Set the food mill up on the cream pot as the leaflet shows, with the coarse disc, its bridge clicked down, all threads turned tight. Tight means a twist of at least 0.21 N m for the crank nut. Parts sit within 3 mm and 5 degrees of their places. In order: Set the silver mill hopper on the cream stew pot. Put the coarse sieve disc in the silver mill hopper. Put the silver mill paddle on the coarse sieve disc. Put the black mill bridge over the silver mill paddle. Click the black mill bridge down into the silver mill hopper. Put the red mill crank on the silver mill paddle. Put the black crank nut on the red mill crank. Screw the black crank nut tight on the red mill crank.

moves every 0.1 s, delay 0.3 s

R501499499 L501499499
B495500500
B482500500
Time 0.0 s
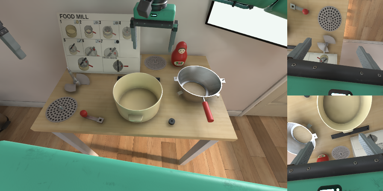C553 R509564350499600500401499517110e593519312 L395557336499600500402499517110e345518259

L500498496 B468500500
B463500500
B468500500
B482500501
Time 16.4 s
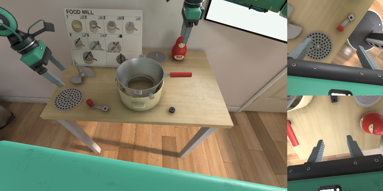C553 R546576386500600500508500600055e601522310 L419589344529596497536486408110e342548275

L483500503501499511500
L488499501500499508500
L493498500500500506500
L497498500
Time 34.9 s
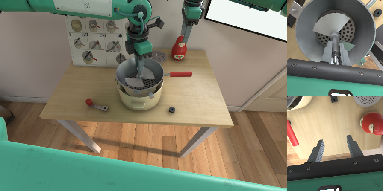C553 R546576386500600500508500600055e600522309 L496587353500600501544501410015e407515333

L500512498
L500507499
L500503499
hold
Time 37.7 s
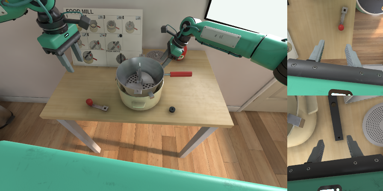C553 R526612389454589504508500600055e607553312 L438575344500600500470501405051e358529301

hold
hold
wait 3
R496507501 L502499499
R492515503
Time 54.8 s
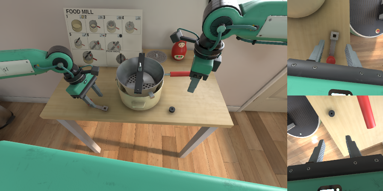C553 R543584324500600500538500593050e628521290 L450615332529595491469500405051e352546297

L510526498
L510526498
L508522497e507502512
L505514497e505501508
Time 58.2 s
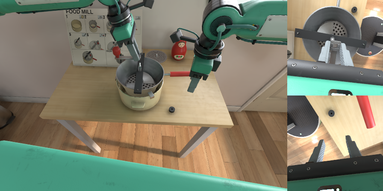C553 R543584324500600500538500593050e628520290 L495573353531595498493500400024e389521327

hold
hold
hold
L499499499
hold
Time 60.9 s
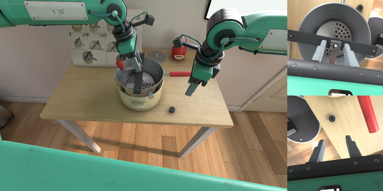C553 R542591324489599505537500593050e633527287 L496584354531595498494500400042e390525329

R495536499506498518500 L447488507500500509500
R497526500505499513500 L443497509500500509500e477501482
R499516500503499508500 L443501509500500509500e477502481
R499507500501499504500 L443503508500500510500e478504482
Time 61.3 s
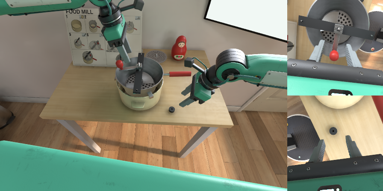C553 R539609325459590514532500595050e644545278 L483574356525597499494500400050e382521323

L444504508500500510500e480506483
R500500499 L446503508500500509500e482506484
L452503507501500508500
L465502505501500506500
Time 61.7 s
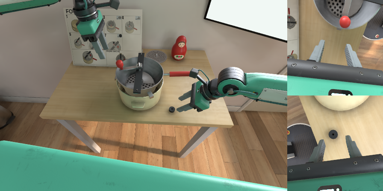C553 R539617325447583517530500595050e647554272 L460574361512599499494500400050e372522315

L478501503500499504500
L490500501
L497500499500500501500
hold
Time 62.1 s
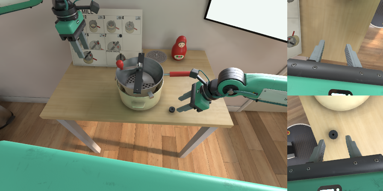C553 R539617325447583517530500595050e648554272 L440575364502600500494500400050e365525309

L500499499
hold
hold
R499499500
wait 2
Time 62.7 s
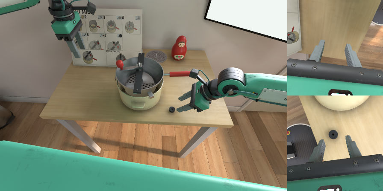C553 R539618325447583517530500595050e648554272 L437576365500600500495500400050e364526308

hold
R495507498
R490515497500499500500
R486521498500498500500
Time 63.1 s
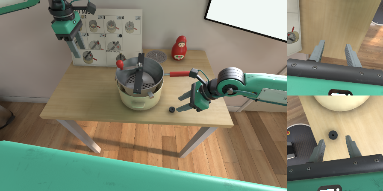C553 R538617326447583517530500595050e647554273 L437576365500600500495500400050e364526308

R485521500
R488517501501499500500
R493511501
R496505500e495502506
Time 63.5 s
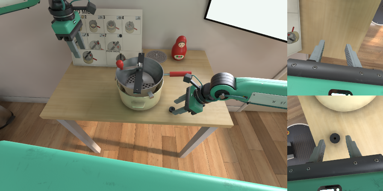C553 R534624325447583516529500596050e645557276 L437576365500600500495500400050e364526308

Re498499503
hold
R501499499500500500460
R501499499500500500460
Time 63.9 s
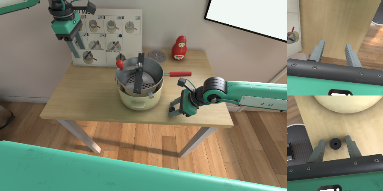C553 R531629326446583516528499596050e642560281 L437576365500600500495500400050e364526308

R500499499500500500460
R500499499500500500473
hold
hold
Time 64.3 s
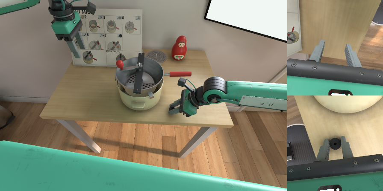C553 R531629326446583516528500596027e642560280 L437576365500600500495500400050e364526308

hold
R500490499
R500478499500499500500
R499463499500496500500
R497453500500492500500e500477502
R494447501500490500500e497474504
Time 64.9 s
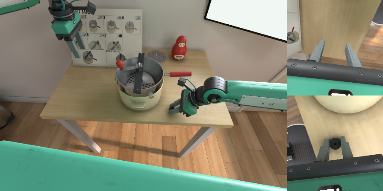C553 R531627326446583516528500596026e642559280 L437576365500600500495500400050e364526308

R492446502500489501500e495476506
R490447504500488501500
R487448506500488500500
R482452509499489500500
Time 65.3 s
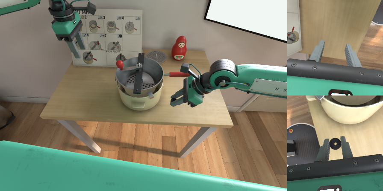C553 R530610327445583511519499598026e642550281 L437576365500600500495500400050e364526308

R476455513500489500500
R470463518500489500500
R466470522500489500500e461488534
R462478525500489501500e458492534
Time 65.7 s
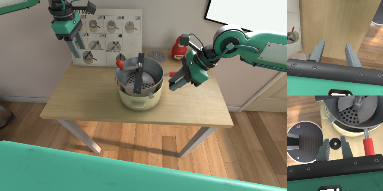C553 R525588330444583501502500600026e637542286 L437576365500600500495500400050e364526308

R460485526501489501500e456495532
R461490525501490500500
R466492522501492500500
R476496516
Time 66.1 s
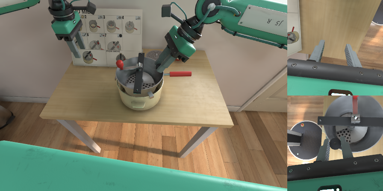C553 R511575340445583492485500599026e622536300 L437576365500600500495500400050e364526308

R485500510500498501500
R495501504
R499500501500500500500
hold
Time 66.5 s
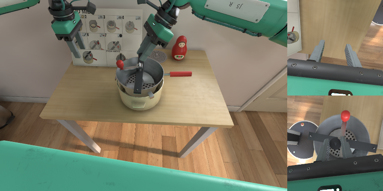C553 R497572350446583486474500596026e606535311 L437576365500600500495500400050e364526308

hold
hold
hold
R502499498
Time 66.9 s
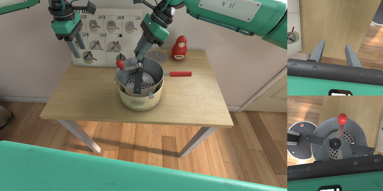C553 R495572351446583485473500596026e603536312 L437576365500600500495500400050e364526308

R503499498
hold
hold
hold
R500504499
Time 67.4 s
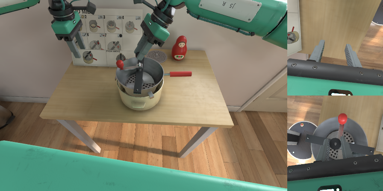C553 R495572351446583485473500596026e604536312 L437576365500600500495500400050e364526308

R500508500
R501510501
R501509501
R501507500
R501506499
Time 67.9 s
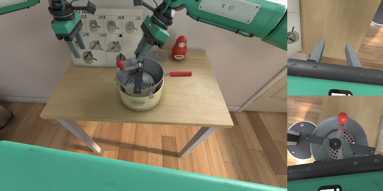C553 R495574351446583485473500596026e604537312 L437576365500600500495500400050e364526308

R501505498
R501504498
R501503499
R501503499
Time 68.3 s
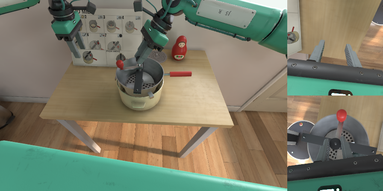C553 R495578352446583485473500596026e604539312 L437576365500600500495500400050e364526308

hold
hold
hold
hold
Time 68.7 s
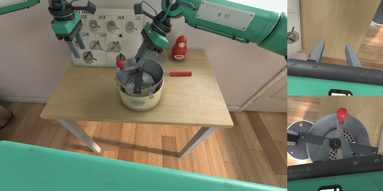C553 R495579352446583485473500596026e604540312 L437576365500600500495500400050e364526308

hold
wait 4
R501502499
R501505499
R501506499
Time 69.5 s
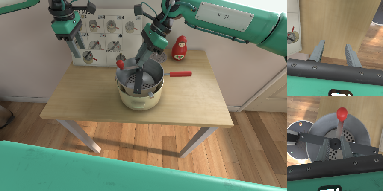C553 R495580352446583485473500596026e604540312 L437576365500600500495500400050e364526308

R501505499
hold
hold
R500501499
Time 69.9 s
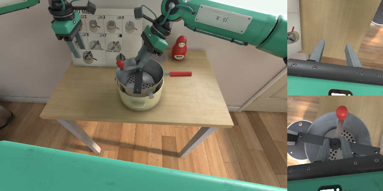C553 R495582352446583485473500596026e604541312 L437576365500600500495500400050e364526308

hold
hold
R501500499
R501500499500500500514
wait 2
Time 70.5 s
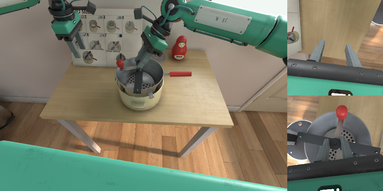C553 R495582352446583485473500596026e604542313 L437576365500600500495500400050e364526308

hold
R501498498501500498500
R502498499503500490500
R503498499506500480500
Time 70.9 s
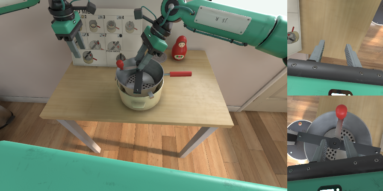C553 R495582352446583485473500596040e604542312 L437576365500600500495500400050e364526308

R502498499508500475500e466458505
R502499499508501474500
R504500500508501474500
R505501500508497476500
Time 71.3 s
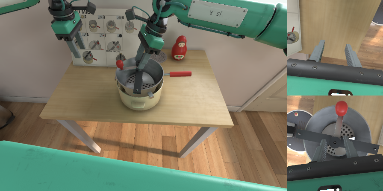C553 R496582352463592490473500596040e599535314 L437576365500600500495500400050e364526308

R503500499506480485500
R501500498503463494500
R502500499500455499500
R501499499499453500500e501511503
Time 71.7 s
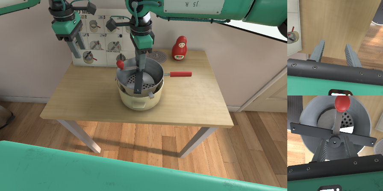C553 R497583352500600500462500592040e582519315 L438576365500600500495500400050e364526308

R501499499499453500500
R500499499500452500500
R500500499500453500500
R501500498499453500500e500508502
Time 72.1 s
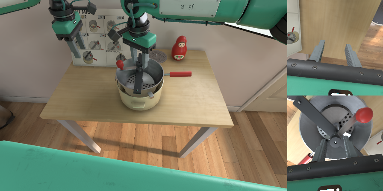C553 R497583352500600500417500556040e582522316 L437576365500600500495500400050e364526308

R501499499499452500500
R501498499500453500500
R501499498500454500500
R501500498500457500500
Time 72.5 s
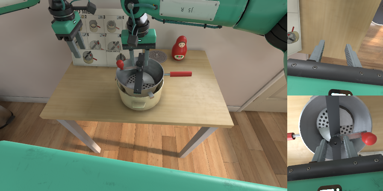C553 R497583352500600500401500488040e583526317 L437576365500600500495500400050e364526308

R501499499500472500500
R501499499
hold
hold
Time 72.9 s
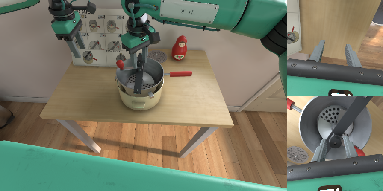C553 R497583352500600500427500431040e583530318 L437576365500600500495500400050e364526308

R501499499500500500460
hold
hold
hold
R501501498
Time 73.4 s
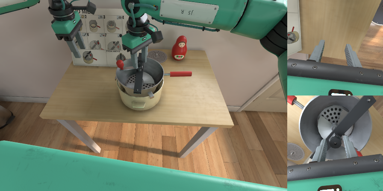C553 R497583352500600500430500428030e583530318 L437576365500600500495500400050e364526308

R501505498
R501507499500513500500
R501507499500535500500e498497500
R500507499500551500500e498494499
R501507500500556500500e497494499
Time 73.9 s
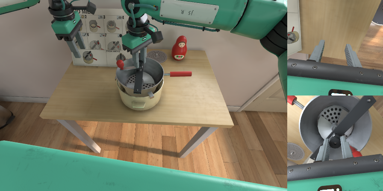C553 R497583352500600501430500428026e583530318 L437576365500600500495500400050e364526308

R501507500500557500500e497495499
R501506499500556500500e498495499
R501506499501557500500e499493498
R501506499501558500500e498493498
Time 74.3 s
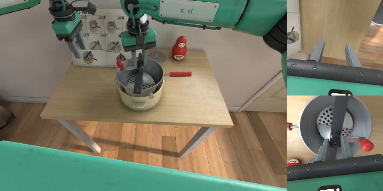C553 R497583353500600500401500484026e583527318 L437576365500600500495500400050e364526308

R501506500501557500500e498493498
R501506500501557501500e497491498
R501506500501558501500
R501506499501558500500
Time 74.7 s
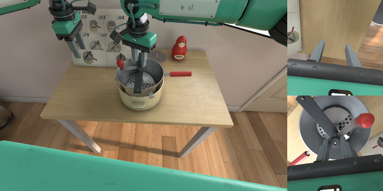C553 R497583353500600500422500562026e582522317 L437576365500600500495500400050e364526308

R501506499501557500500
R501506499501557500500e495488496
R501506499501557501500e494487496
R501505499501558500500e494488496
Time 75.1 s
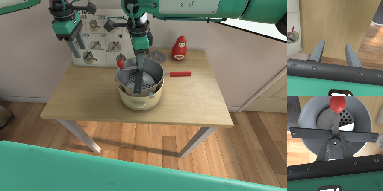C553 R497583353500600500493500600026e581518315 L437576365500600500495500400050e364526308

R501505499501557500500e493488496
R501505499501557500500e492487495
R501505499501558501500e491486494
R501505499501557501500e490486494
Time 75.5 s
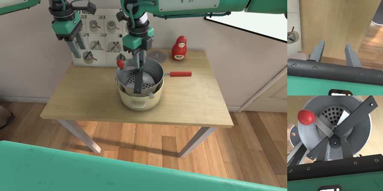C553 R497584353500600500570500572026e579511313 L437576365500600500495500400050e364526308

R501505499500557500500e489486494
R501505499500558500500e487485493
R501504499501558500500
R501504499501556500500
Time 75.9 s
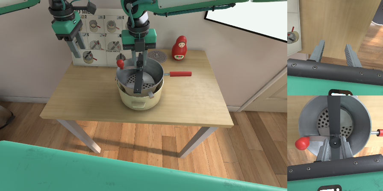C553 R497583353500600500600500497026e576504310 L437576365500600500495500400050e364526308

R501504499501557501500
R500504500501558501500
R500504500501546500500
R500504500501523500500
